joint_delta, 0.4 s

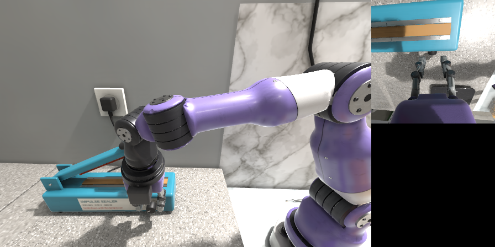R joints -53 24 82 29 69 68, 270 256 69, 17 -7 -98, -67 -74 -6, 33. Camera 68 337 351, 67 -62 -41, -68 -73 0

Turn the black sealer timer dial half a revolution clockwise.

R528545489448499523500
